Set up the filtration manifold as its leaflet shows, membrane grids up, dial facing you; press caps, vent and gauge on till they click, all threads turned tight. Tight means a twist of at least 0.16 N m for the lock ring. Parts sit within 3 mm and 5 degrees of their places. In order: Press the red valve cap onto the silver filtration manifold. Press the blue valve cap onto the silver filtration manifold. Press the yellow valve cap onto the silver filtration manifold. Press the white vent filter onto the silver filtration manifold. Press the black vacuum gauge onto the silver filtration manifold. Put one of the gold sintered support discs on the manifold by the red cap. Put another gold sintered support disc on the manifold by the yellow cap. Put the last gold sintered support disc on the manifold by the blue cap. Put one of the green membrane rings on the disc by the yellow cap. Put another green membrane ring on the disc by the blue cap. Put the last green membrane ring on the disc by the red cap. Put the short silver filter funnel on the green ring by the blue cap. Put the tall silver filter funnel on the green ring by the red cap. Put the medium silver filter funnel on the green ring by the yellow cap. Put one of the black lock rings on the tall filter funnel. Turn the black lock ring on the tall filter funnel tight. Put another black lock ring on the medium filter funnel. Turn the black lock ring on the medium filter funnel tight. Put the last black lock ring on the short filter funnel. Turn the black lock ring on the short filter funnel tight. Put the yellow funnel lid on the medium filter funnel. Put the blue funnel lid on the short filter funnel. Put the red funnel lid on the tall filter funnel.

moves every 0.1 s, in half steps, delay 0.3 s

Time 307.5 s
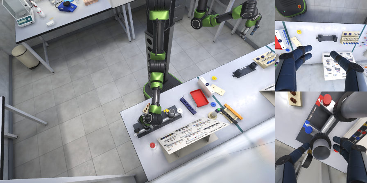C560 R488776329502600499594498466062t500460645i512539647m488539647e511695405 L678709471517598489592488537049t500533645i512468647m488468646e601706519

hold
hold
Rt500503501i500497500m500497500
R501500504498502498500t500505501i500495500m500495500
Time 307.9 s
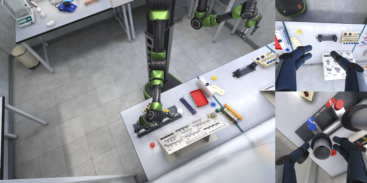C560 R488776329500600500599499486062t500460645i512539647m488539647e512698410 L678709471517598489592488537049t500533645i512468647m488468646e601706519

Rt500505500i500495500
Rt500505500i500495500m500495500
R500498502500502500500t500505500i500495500m500495500
R500498502500506500500t500501500i500495500m500495500
R500498502500526500500i500495500m500499500
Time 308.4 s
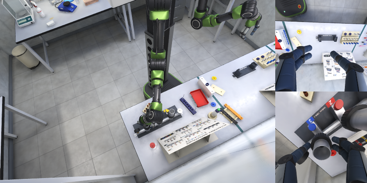C560 R488776329501600499599499486054t500464646i512535647m488536647e512698411 L678709471517598489592488537049t500533645i512468647m488468646e601706519

R502498502500550500500t500504499i500498499m500497499
R502498500500586500500t500510498i500495499m500493499
R502498500500616500500t500515497i500492498m500489498
R502498500500638500500t500515497i500491498m500489498
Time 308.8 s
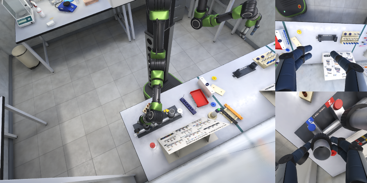C560 R488776329501600499598499482051t500465646i512532647m488533647e512698410 L678709471517598489592488537049t500533645i512468647m488468646e601706519

R500498500502648500500t500515497i500491498
R500496498502652500500
R500496498502652500500
R498496498502652498500
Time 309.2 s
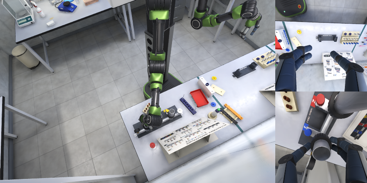C560 R488776329501600498576498435048t500466645i512531646m488532647e510693401 L678708471517598489592488537049t500533645i512468647m488468646e601706519

R498496500502652498500
R498496500500652498500
R498496500500652498500
R496496499500654498500
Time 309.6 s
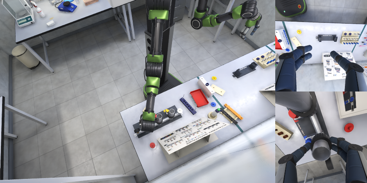C560 R488776329499600498506498400048t500466645i512530646m488532647e504685390 L678709471517598489592488537049t500533645i512468647m488468646e601706519

R496496501500654498500
R496496501498654498500
R496496501498654498500
R497496503498654500500
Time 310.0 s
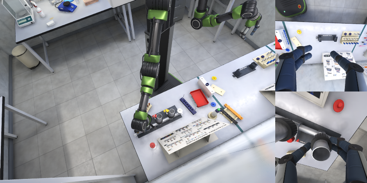C560 R488776328498600499432498426048t500466645i512530646m488532647e499686392 L678709471517598489592488537049t500533645i512468647m488468646e601706519

R497496503498652500500
R497496505498652500500
R497496505496654499500
R497496505496654499500
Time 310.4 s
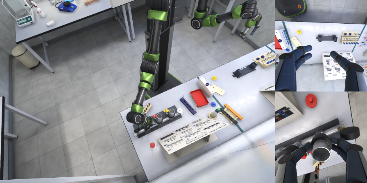C560 R488776328498600501400498499048t500466645i512530646m488532647e499694405 L678709471517598489592488537049t500533645i512468647m488468646e601706519

R499496506496652501500
R499496506496646501500
R501496506496638501500
R501496504496608501500
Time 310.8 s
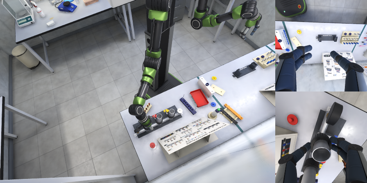C560 R487776328499600503430497571048t500466645i512530646m488532647e504700419 L678709471517598489592488537049t500533645i512468647m488468646e601706519

R502496502496568501500
hold
hold
hold
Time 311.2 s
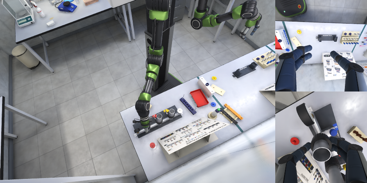C560 R487776329501600503497497600048t500466645i512530646m488532647e509703427 L678709471517598489592488537049t500533645i512468647m488468646e601706519

hold
Rt500514497
Rt500507499i500496499m500495499
Rt500499500i500500501m500500501
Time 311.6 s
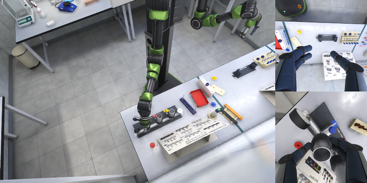C560 R487776329501600501511498599048t500467645i512531646m488532647e510703428 L677708471517598489592488537049t500533645i512468647m488468646e601706519

Rt500498500i500501500m500501500
R499496504500494502500t500497500i500503500m500503500
R500496502500478502500t500496500i500504500m500503500
R500498502500454500500t500495500i500507500m500505500
R500498502500424500500i500505500
R500498500500398500500t500498500
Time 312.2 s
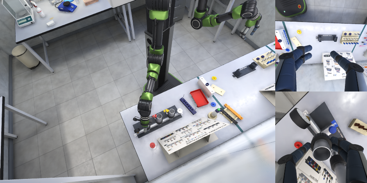C560 R487776329501600501509499600053t500464645i512533647m488535647e510703428 L678709471517598489592488537049t500533645i512468647m488468646e601706519

R500498498498380500500
R500496498498372498500
R500496498497368497500
R501496496498368498500
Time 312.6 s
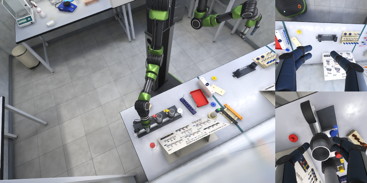C560 R487776329499600503471497596062t500460645i512538647m488539647e509703426 L678709471517598489592488537049t500533645i512468647m488468646e601706519

R500496498498368498500
R502496498498368498500
R504496501500368498500
R503494503500374498500
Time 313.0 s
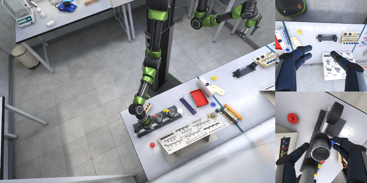C560 R487776329498600501416498554062t500460645i512539647m488539647e504700417 L678709471517598489592488537049t500533645i512468647m488468646e601706519

R503486503500408498500
R503476503500446498500
R502472502
R502474502
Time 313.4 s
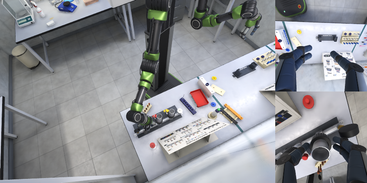C560 R488776328498600500401498488062t500460645i512539647m488539647e499694405 L678708471517598489592488537049t500533645i512468647m488468646e601706519

hold
hold
R500496502
hold
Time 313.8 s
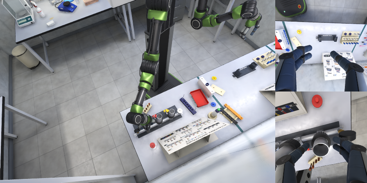C560 R488773328499600500404499473062t500460645i512539647m488539647e499692402 L678709471517598489592488537049t500533645i512468647m488468646e601706519

hold
R494498507
R490498510
R487498514
R487498514
R487498514
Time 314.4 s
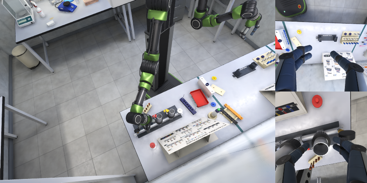C560 R488772328499600500404499473062t500460645i512539647m488539647e499692402 L678709471517598489592488537049t500533645i512468647m488468646e601706519

hold
R494498509
R497498505
hold
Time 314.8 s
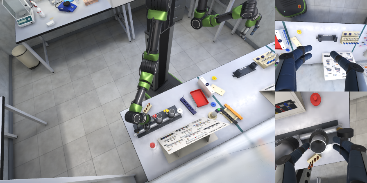C560 R486772330499600500404499473062t500460645i512539647m488539647e498693403 L678708471517598489592488537049t500533645i512468647m488468646e601706519

hold
R498496502
R496496499
R494498499
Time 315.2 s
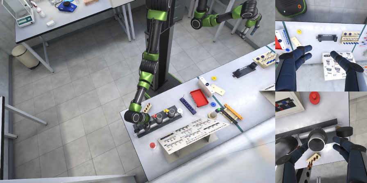C560 R485772331499600500404499473062t500460645i512539647m488539647e498693404 L678709471517598489592488537049t500533645i512468647m488468646e601706519

hold
R496498501
R498498502
hold
hold
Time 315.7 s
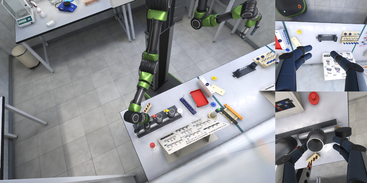C560 R484772330499600500404499473062t500460645i512539647m488539647e498692403 L678709471517598489592488537049t500533645i512468647m488468646e601706519

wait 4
R510498500
R521498498
R526500493
R522504492
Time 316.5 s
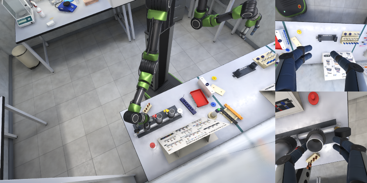C560 R484772330499600500404499473062t500460645i512539647m488539647e498692403 L678709471517598489592488537049t500533645i512468647m488468646e601706519

R513512495
R506518499
R502520500
R502516502500496500500
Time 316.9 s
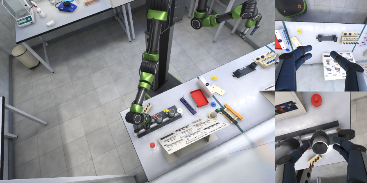C560 R487773329499600500404499473062t500460645i512539647m488539647e499692402 L678709471517598489592488537049t500533645i512468647m488468646e601706519

R502508502500474500500
R502502502500446500500
R501500504500410500500
R502498502500380500500
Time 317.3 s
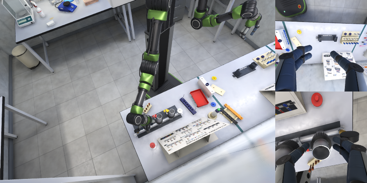C560 R488776328499600500404499472062t500460645i512539647m488539647e498691401 L678708471517598489592488537049t500533645i512468647m488468646e601706519

R503498505500362500500
R503496505500352498500
R502496509502348498500
R502494509502346500500
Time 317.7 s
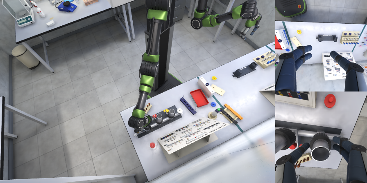C560 R488777328498600499427498432062t500460645i512539647m488539647e498687394 L678709471517598489592488537049t500533645i512468647m488468646e601706519

R502496509502346500500
R500496508502348500500
R499496506502348500500
R498498508502348502500
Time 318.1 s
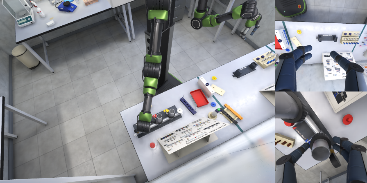C560 R488776328500600498499498400062t500460645i512539647m488539647e502684389 L678709471517598489592488537049t500533645i512468647m488468646e601706519

R499498506500346502500
R496496507500354502500
R496496507500392502500
R496496507499436504500
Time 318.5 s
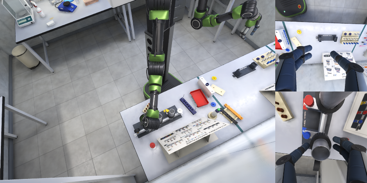C560 R488776329502600499572498430062t500460645i512539647m488539647e509690397 L678709471517598489592488537049t500533645i512468647m488468646e601706519

hold
R500498502
R500498500500498500500
hold
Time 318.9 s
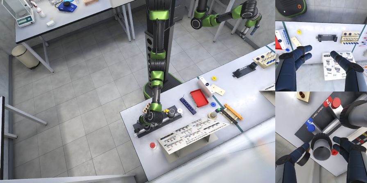C560 R488776329501600499598499479062t500460645i512539647m488539647e512697409 L678709471517598489592488537049t500533645i512468647m488468646e601706519

hold
Rt500504500i500496500m500496499
Rt500505500i500495500m500495499
R502498502500502500500t500505500i500495500
